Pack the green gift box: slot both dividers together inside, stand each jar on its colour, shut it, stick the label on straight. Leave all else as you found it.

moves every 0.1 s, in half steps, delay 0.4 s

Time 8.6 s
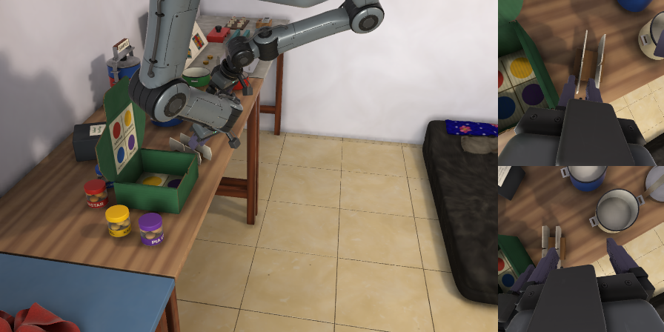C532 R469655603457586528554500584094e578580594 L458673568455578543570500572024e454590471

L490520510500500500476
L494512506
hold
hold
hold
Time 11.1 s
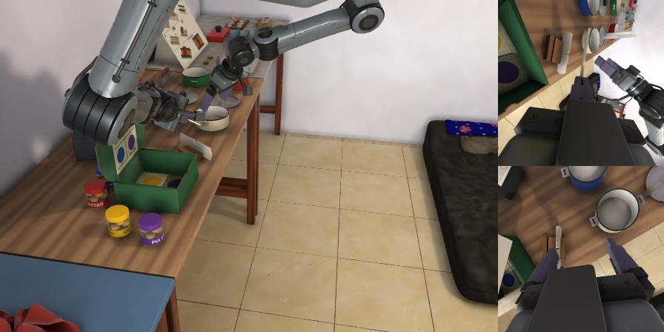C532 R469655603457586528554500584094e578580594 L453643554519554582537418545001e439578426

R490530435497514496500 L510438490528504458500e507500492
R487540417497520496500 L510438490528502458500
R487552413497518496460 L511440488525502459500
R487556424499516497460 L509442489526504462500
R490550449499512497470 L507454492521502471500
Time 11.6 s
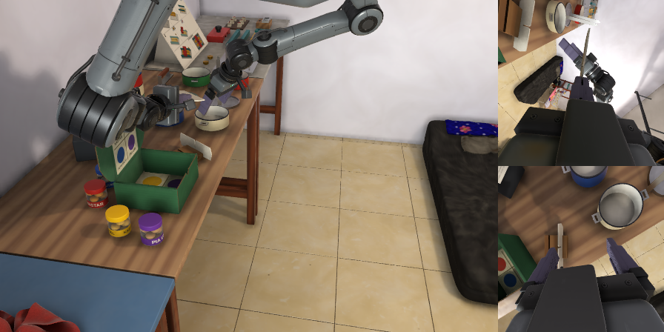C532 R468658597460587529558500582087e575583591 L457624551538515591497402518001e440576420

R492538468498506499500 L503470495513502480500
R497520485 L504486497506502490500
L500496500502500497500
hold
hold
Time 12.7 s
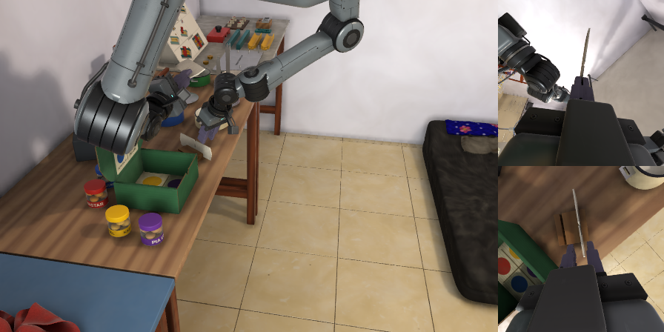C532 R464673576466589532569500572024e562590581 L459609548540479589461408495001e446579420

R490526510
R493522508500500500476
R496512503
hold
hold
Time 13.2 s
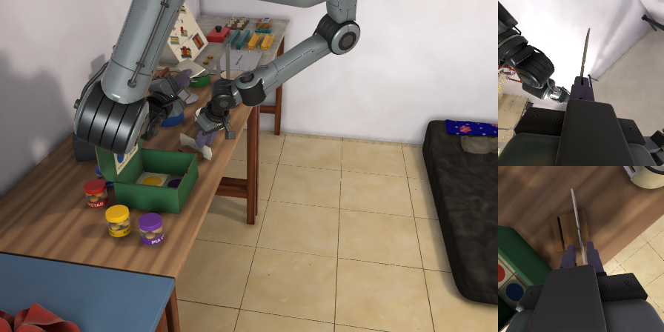C532 R462680579467589532570500572024e558591578 L459609548540479589461408495001e446579420

hold
hold
R500496500
R500478500e506496515
R499458502501498503500
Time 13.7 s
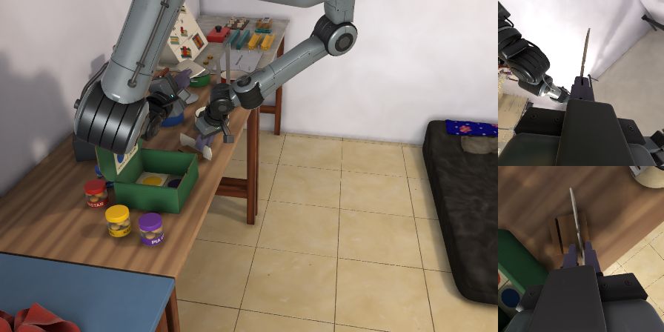C532 R461682580467589532570500572010e557591577 L459609548540479589461408495001e446579420

R490438501501490514500
R480428498503480527500
R477428496503472536500
R473434494503468540500
R472436493503468540500e535472545
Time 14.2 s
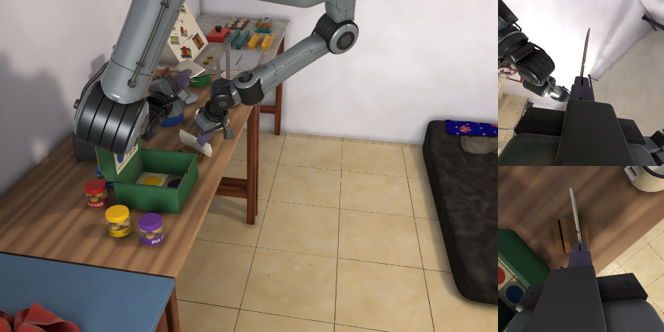C532 R460675580464588532568501573002e561590582 L459609548540479589462408495001e446579420

R472436493504470541500e528472545
R473436494504468541500e524472539
R476436494503468540500e522474535
R479434493503468540500e514474533
R480434491503468540500e508478532
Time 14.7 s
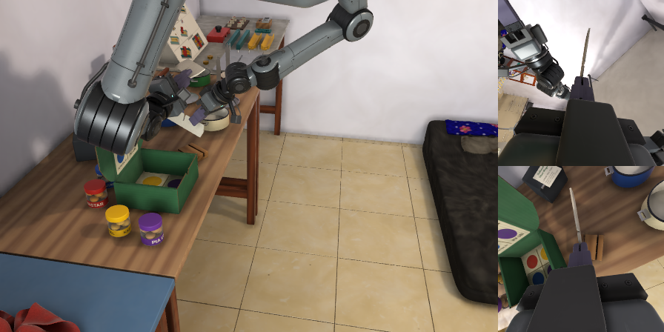C532 R454658579433571521546517587002e570584591 L459609548540479589461408495001e446579420

R479432493502468542500e501480528
R480434491503468543500e494484524
R484438489504468541500
R488442480503468540500
R499456461503468540500
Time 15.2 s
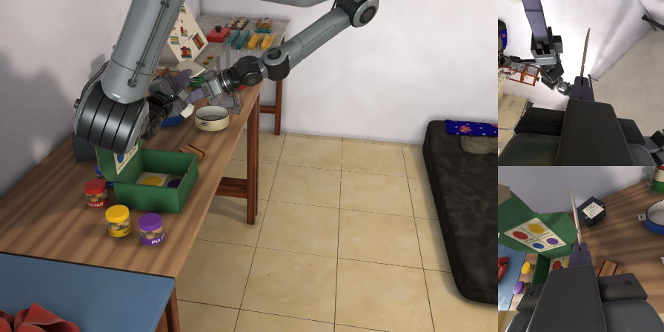C532 R448639577408539499509525596002e575577601 L459609548540479589461408495001e446579420

R514472439502472538500
R524482424502480526500
R531488419501490514500
R527490435501496507500
R521494454
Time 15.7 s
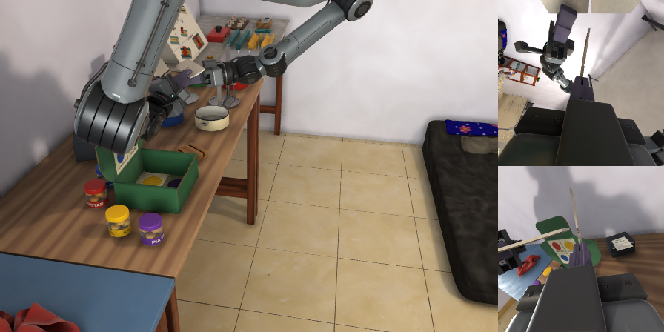C532 R445624571405502470471518594002e571575605 L459609548540479589461408495001e446579420

R511496476
hold
hold
hold
R502500501 L498502499
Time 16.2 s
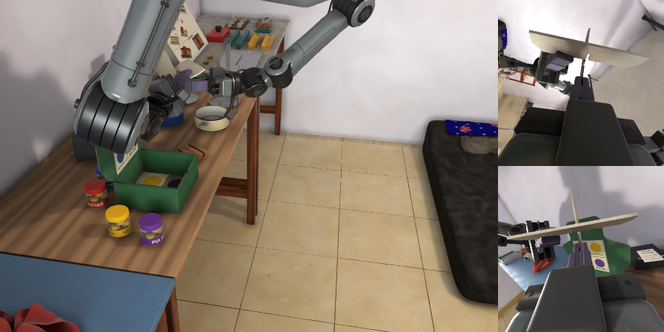C532 R452620552409489461459512591002e573578601 L459609548540479589461408495001e446579420

R505498503 L495502497
R509496505 L494502494
R509498505 L492504493
R507498504 L491504495
R507496504 L491502495
R508496507 L493504496
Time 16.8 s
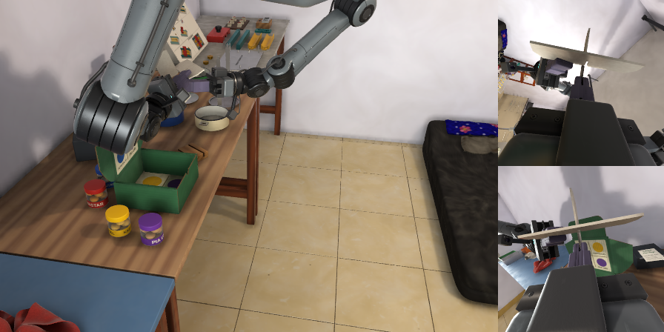C532 R453619553409489460459512591002e574577601 L458609547540479589462408495001e445578419

R509498505 L494504494
R507496504 L491504495
R507496504 L491504495
R507496504 L493504496
R510498503 L494504494
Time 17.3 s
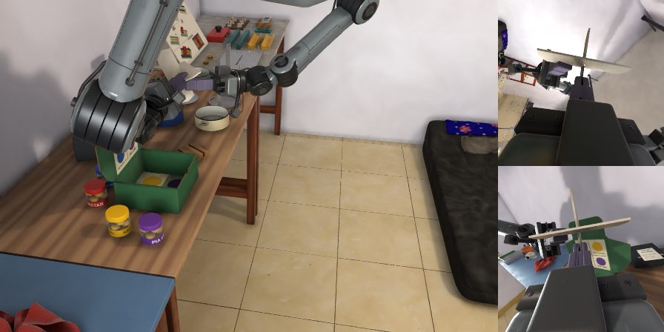C532 R455619554409489460459512591002e575576602 L456610546540479589461408495001e445578419

R510498503 L491504495
R508498502 L491504495
R505498503
hold
L500500500
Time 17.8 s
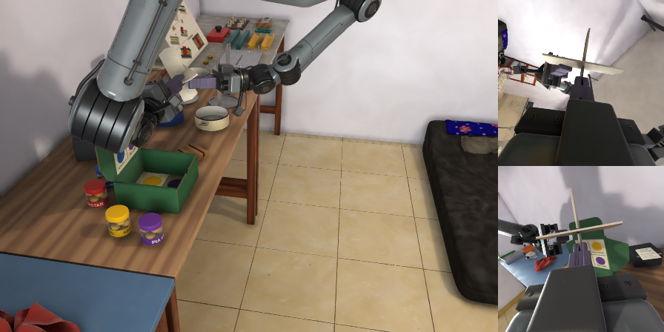C532 R457618555409489461459512591002e578575603 L454611544540479589461408495001e444577419

hold
hold
L500500500500500500512
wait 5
R500498500 L494502490
L486506472
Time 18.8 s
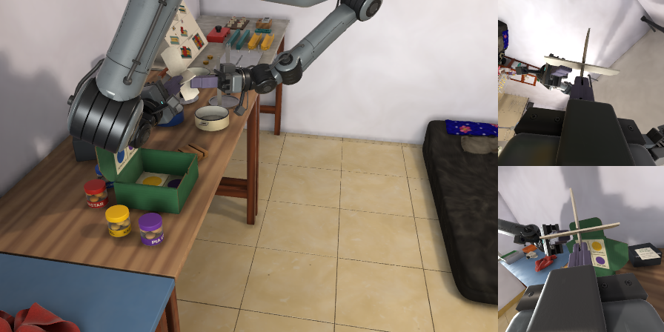C532 R458618555409489461459512591002e578574603 L453611544540479589462408495001e444577419

L479516456496500507540
L475526447489500519540
L475530450482500529540
L485532462477500537534
L491532472475502541500e466452470
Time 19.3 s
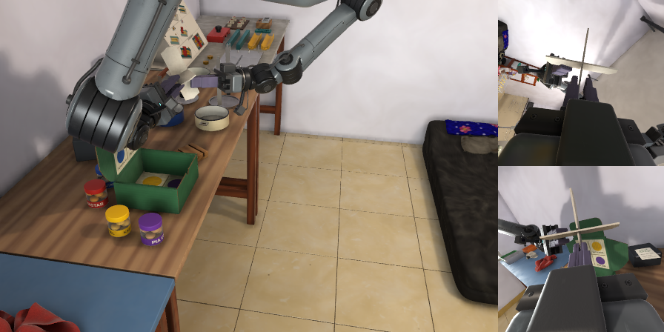C532 R458618555409489460459512591002e578574604 L451613540540480589462408496020e443575415

L490532474474502543500e467452473
R499506497500502496500 L488530473472500542500
R498518492503504486500e498498503 L488530473472500542500
R496534486505508475500e499500502 L488530473474500543500
R492550482508514465500e501504494 L485530473474502543500
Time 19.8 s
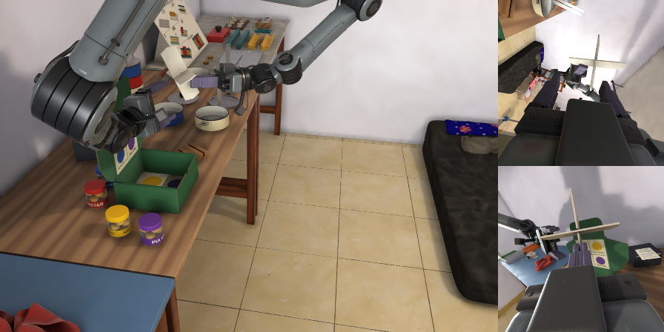C532 R458618555409489460459512591002e578574604 L446621529542511590493401515076e435562406

R493560476510516457500 L486530472473502540500
R494562474509518455500 L484528471473500540500
R494562474509518455500 L484528471474500543500
R494560474510518453500 L485528469474500543500
R490560474510516453500 L483528470472500542500
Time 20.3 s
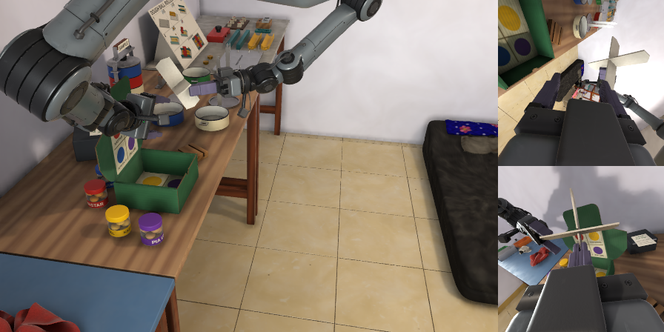C532 R457625552406507466468515593002e578575603 L443629522532545583529412537076e431554401

R484558471509516455500 L483526470472500542500
R475554470511518456500 L483524470473500540500
R468550466512518454500 L481524469474500543500
R463546463510518453500e414538432 L480524470474500543500
R461544462509518455500e404530430 L483522470475500541500
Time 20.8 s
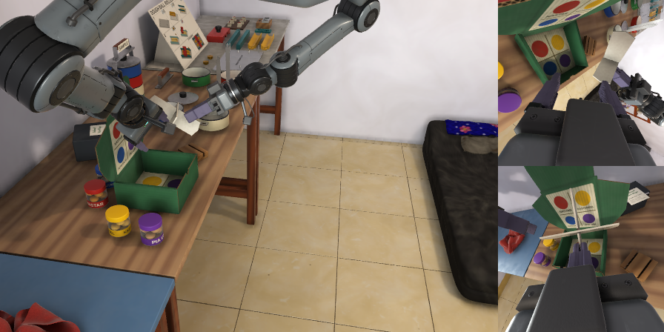C532 R454644544416553486493515599002e572583592 L438637513505575565561446558076e431550399

R466534467508514461500 L485518473478500536500
R475522475507510472500 L489514478484500525500
R487514486504506484500 L494508490489500515500
R496506495501502494500
L500500500
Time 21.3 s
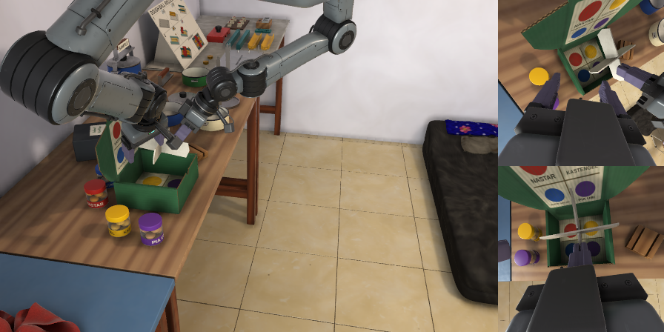C532 R446656535442581503512505599002e554592577 L434643505476585547574485565076e436555399

hold
hold
R500516500
R502534501500502500500
R503542499
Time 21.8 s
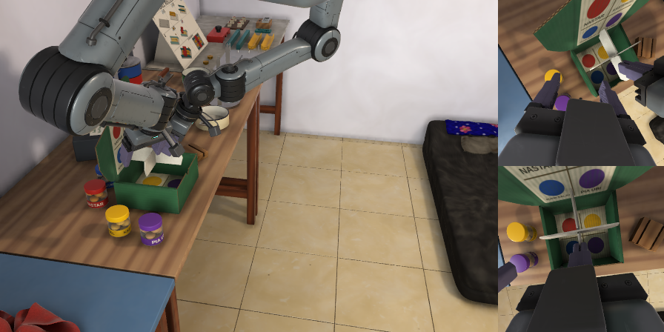C532 R442659532454589508518500598002e545593570 L432645502465585540575500566076e439559400

R503544499
R500546500
R500546500
R500544500
R500544500
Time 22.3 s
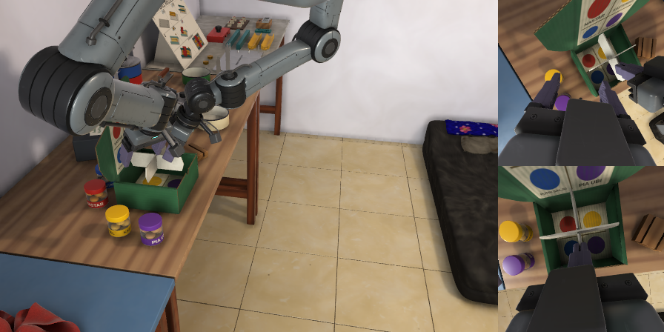C532 R443667532454589509518500598002e544593567 L432645502465585540575500566076e439559400

R502542501
R500534500500500500513
R500520500
hold
hold
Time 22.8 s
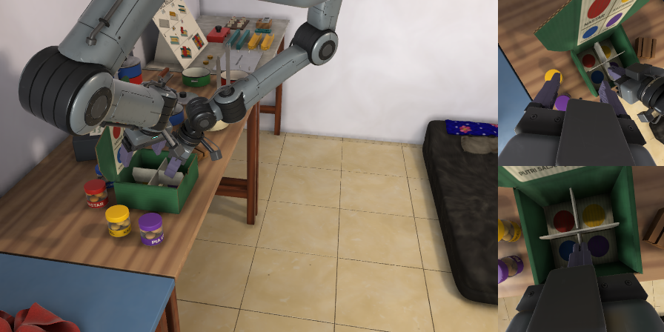C532 R443679532454589509518500598002e541593562 L432645502465585540575500566076e439559400

hold
hold
hold
hold
R504478500
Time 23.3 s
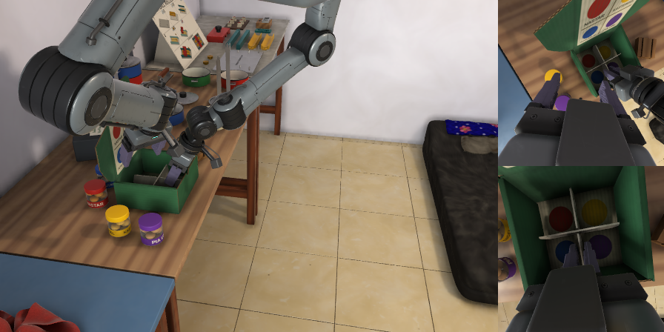C532 R443683532454589509518500598015e540593561 L432645502465585540575500566076e439559400

R509454500
R520432505e532498536
R533416511500500500540e543496549
R546422533500502500540
R560438549502506501540
R566454567501508503540
R567468576501510503540
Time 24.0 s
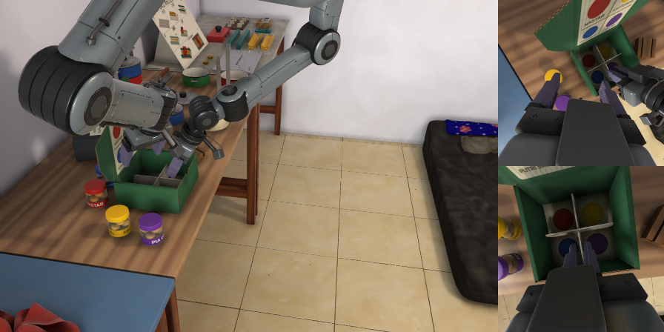C532 R445674532454589508518500598015e545593566 L432645502465585540575500566076e439559400

R569476582503512504530
R570476580503512504500
R570476580501510503500e573458554
R567476581501510503500e571452553
R567476581501512503500e569446548
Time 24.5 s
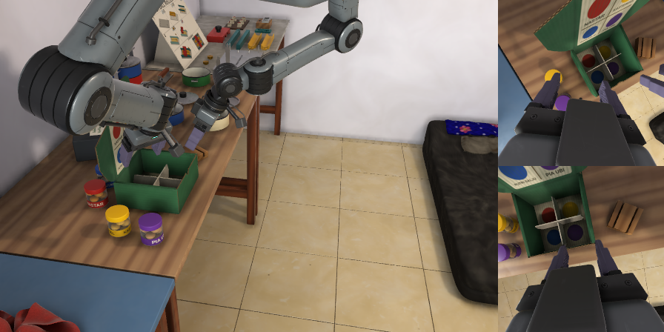C532 R461657546454588511524500597055e563589581 L432645502465585540575500566076e439559400

R568474579501512503500e566440546
R566476578503510504500e561434547
R564478575503510504500
R550482558501508503500
R531488538500506500500
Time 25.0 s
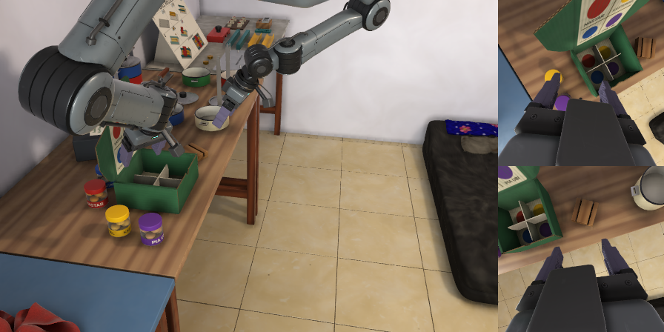C532 R480651569453586517534500594076e584577596 L432645502465585540575500566076e439559400

R514494519
hold
hold
hold
L507512488497492496500
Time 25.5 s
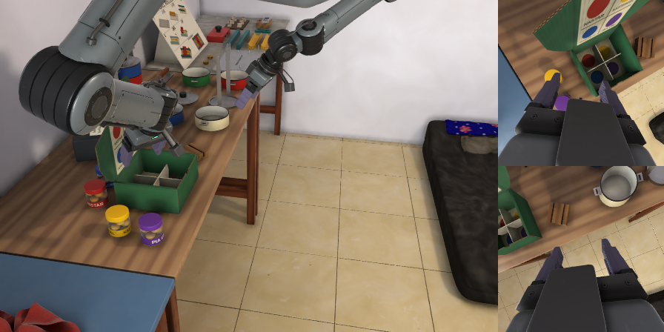C532 R495645586452585522542500591076e597560607 L432645502465585540575500566076e439559400

L514528471493484492500
L516546447490480490500
L511558431489476487500e507494492
L514568430489478487500
L518570439490482490500
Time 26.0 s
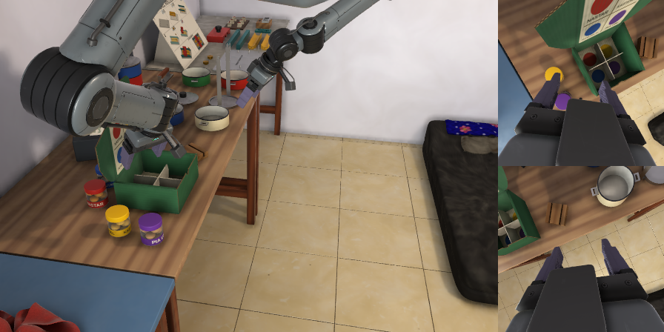C532 R496645587452585522542500591076e597560607 L434648499466587536571499570076e440560400

L520558456494488494500
L513540473497494496500
L505520487
L501504498498498499500
hold
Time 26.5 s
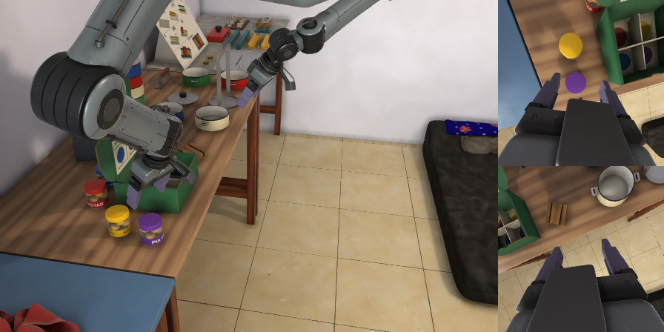C532 R496645587452585522542500591076e597560607 L437664483469592522558500582076e443560398

hold
L497512501
L496528503
L497538505
L496540503
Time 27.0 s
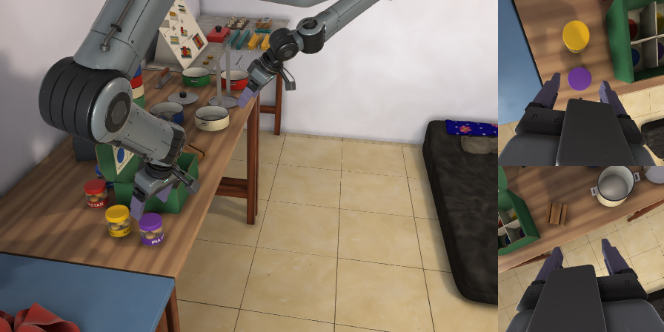C532 R496645587452585522542500591076e597560607 L439668481470593520556500583076e445562398

L497536501
L500526500
L500514500
L500504500
hold
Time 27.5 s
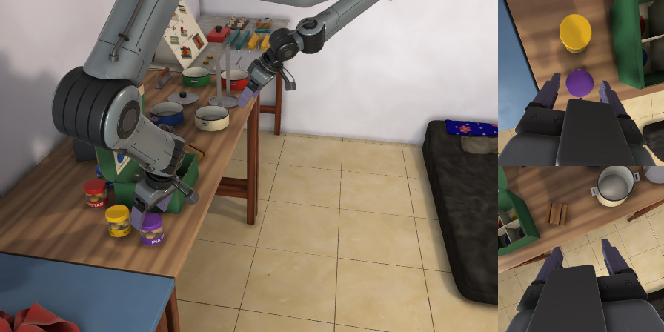C532 R496645587452585522542500591076e597560607 L438677482470593521556500583076e448567402

L500500500500500500476
hold
hold
hold
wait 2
L500496500
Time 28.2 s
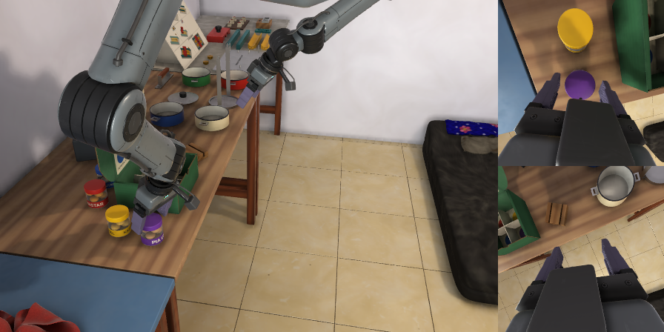C532 R496645587452585522542500591076e597560607 L438679482470593521556500583069e449568403

L501480498
L500460500
L503438515500502500500e480476487
L507422536500504500500e479482493
L510422556500504500500e488498505
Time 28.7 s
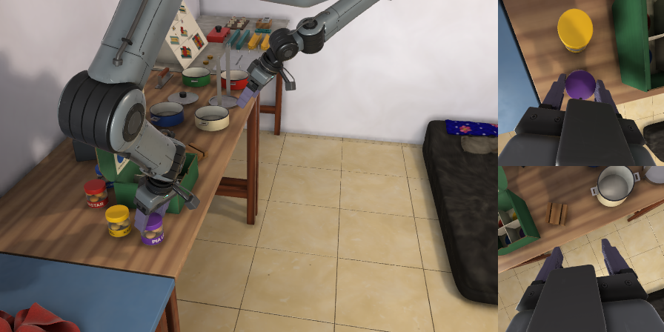C532 R496645587452585522542500591076e597560607 L438677482470593521556500583056e448567402

L514432570500506500500e495514518
L512446585500506500500e501532535
L512458594500506500500
L512468598502506501500
L512478598500508500500
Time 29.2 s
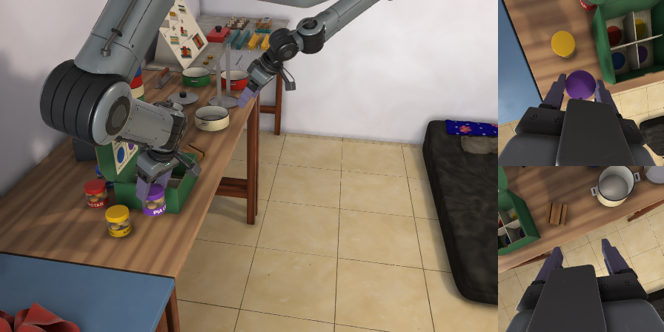C532 R496645586452585522542500591076e597560607 L440660490470593521558500581056e445564400

L511492600500510500500
L510504602500512500500
L507516598500512500500
L508524589501512498500
L508520568503510499500
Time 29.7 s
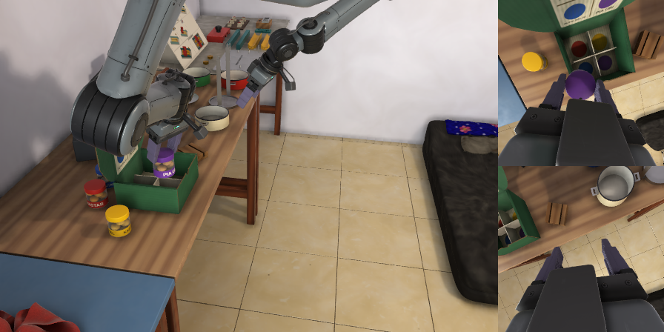C532 R496645586452585522542500591076e597560607 L443650517472593523564500577056e447576415

L504514546502506501500
L500506521
L502500505500502500500
L501500498
hold
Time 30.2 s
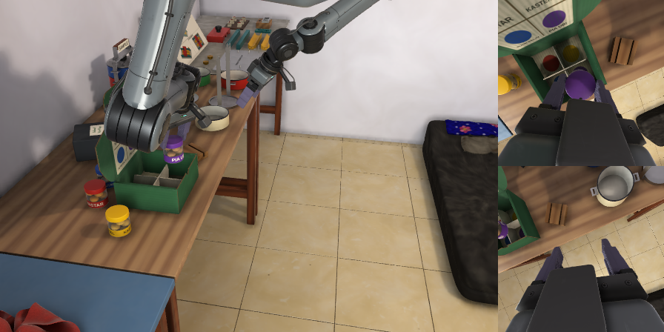C532 R496645587453585522542500591076e597560607 L445655540474593527571500570056e451587436

L500502500
L500518500
L500538500500498500500
L500558500
L500568500e498504520
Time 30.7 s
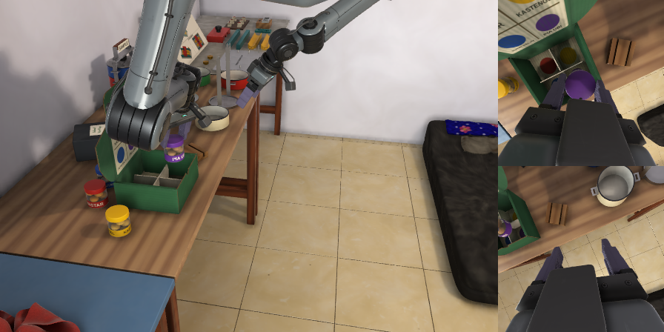C532 R496645587452585522542500591076e597560607 L445656542474593527572500569056e451588438

L501566498e498504520
L498556499
L500542500
L503528499500500500510
L501514498500500500505
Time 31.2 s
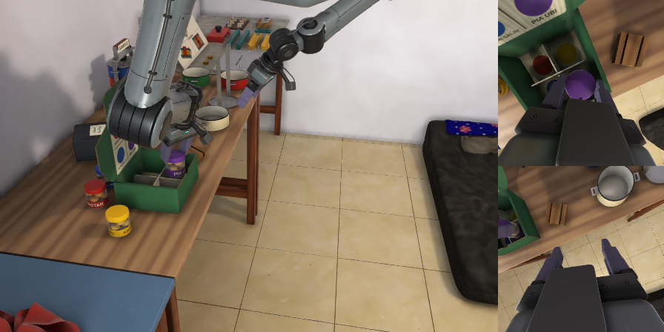C532 R496645587452585522542500591076e597560607 L445671542474593526572500570056e451589443

hold
hold
hold
hold
hold
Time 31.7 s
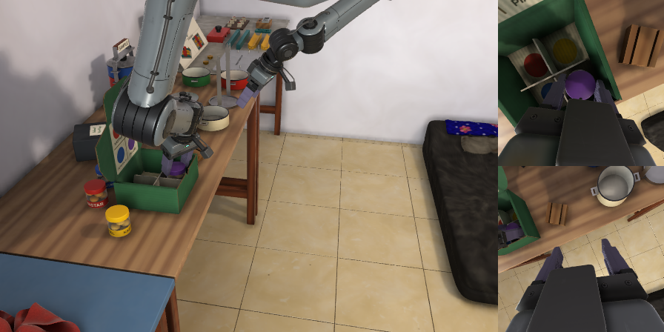C532 R496645587452585522542500591076e597560607 L445678542474593527572500570056e452589445

hold
L500478500
L497456496500500500515
L484450475501500503500
L470454451506498506500
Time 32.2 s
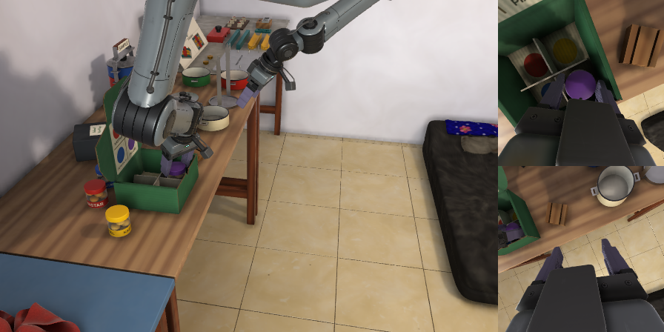C532 R496645587452585522542500591076e597560607 L445678541474593527572500570061e452589445

L458470428510498508500
L450486413510498510500e460454416
L447494406510498510500e461448419
L445496405509500509500e470446422
L450502406507500508500e478446428
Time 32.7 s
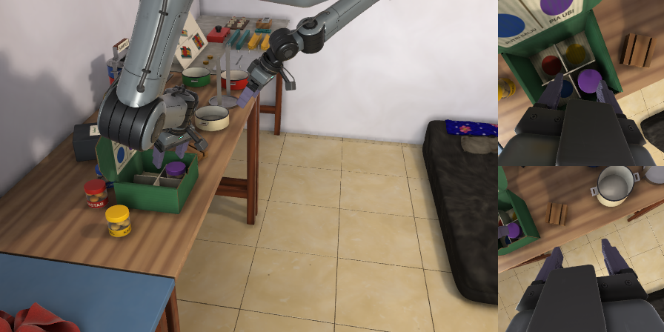C532 R496645587452585522542500591076e597560607 L441667534471591529571500570073e449586436

L450504406506498506500e480444436
L452504405504498505500
L455504408504500505500
L467504429503500504500
L476504452
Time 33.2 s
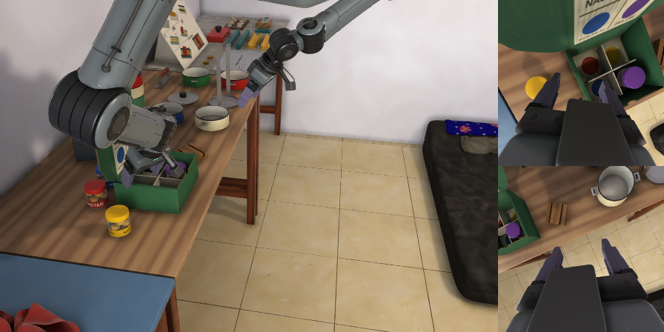C532 R496645587452585522542500591076e597560607 L426666508464586536570500571076e440573414

L488502477502500501500
hold
hold
hold
L498512503
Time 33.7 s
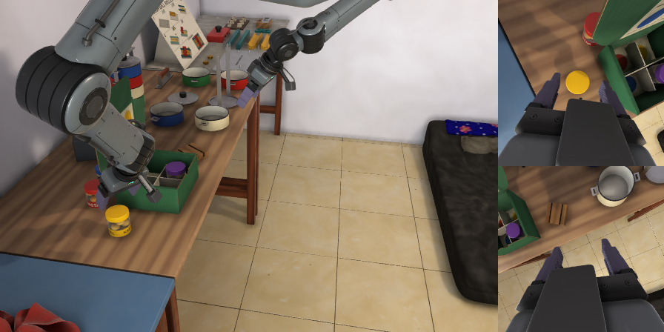C532 R496645587452585522542500591076e597560607 L417667489461584538570500571076e437560402

L497526505
L496538507
L495542504500498500500
L498536503
L500526500
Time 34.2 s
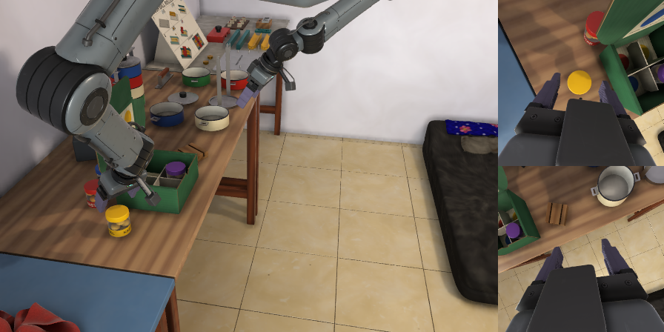C532 R496645587452585522542500591076e597560607 L416670489461584539570500571076e438562403

hold
L500502500
hold
L500500500500500500476
hold
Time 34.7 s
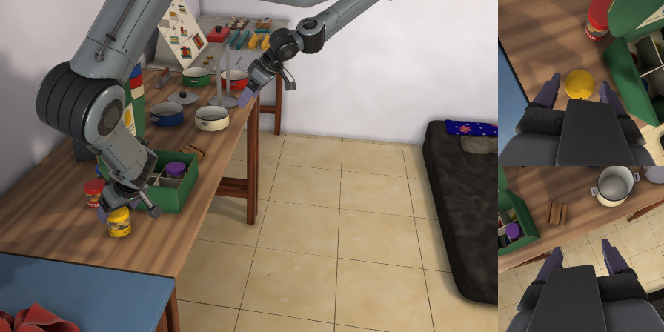C532 R496645587452585522542500591076e597560607 L416678490461584538570500572076e440567407

hold
hold
hold
hold
L500490504
L499470511
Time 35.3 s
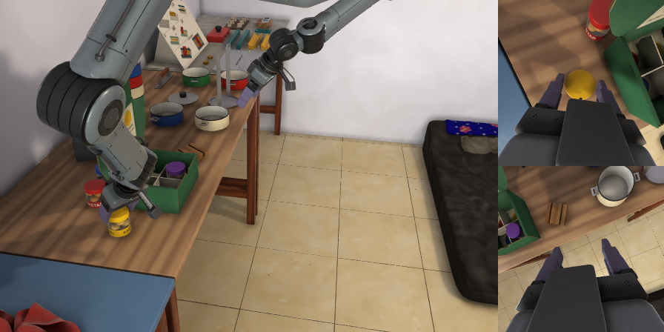C532 R496645587452585522542500591076e597560607 L416678489461584538570500572056e440567407

L500448525500502500500e482480492
L509428542e478478495
L516420557500504500500
L520422566500506500500
L522438579500506500500
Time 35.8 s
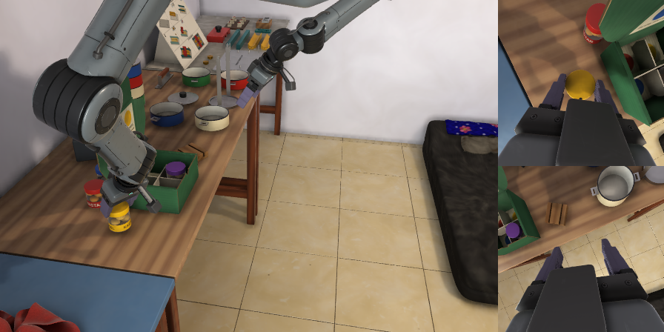C532 R496645586452585522542500591076e597560607 L416672492461584538570500571056e438564405

L529464592500508500500
L528486602502510501500
L521498606502508501500e506554572
L514504606500506500500e504552580
L509506603e508548585
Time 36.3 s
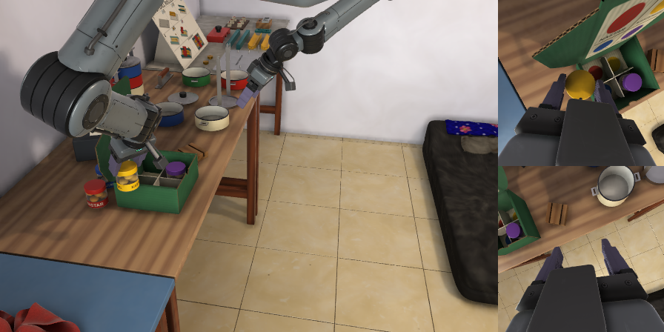C532 R495645586452585522542500591076e597560607 L422654512463584540574500567056e436567410

L508504589501502498500
L505502565
L501502535500502500500
L499502513
L499500502
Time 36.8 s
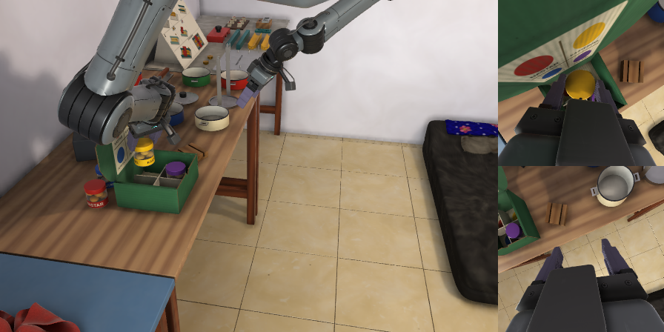C532 R496645587452585523542500591076e597560607 L426655540465584542577500564056e438580431

hold
hold
L498518499500498500500
L497540501
L499558502
L500568500500498500500
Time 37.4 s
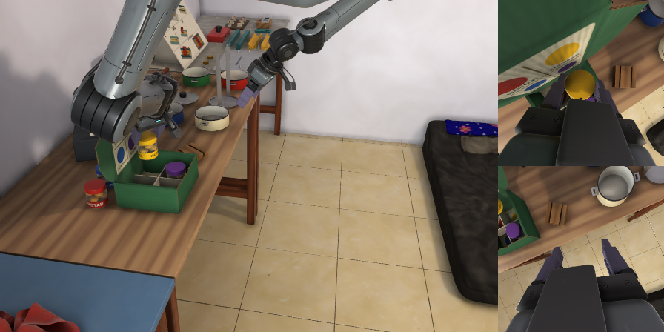C532 R496645587452585522542500591076e597560607 L426655545466584543578500563056e439582435

L501566498e510510526
L501556498
L499540502
L501530498500500500510
L501514498500500500505
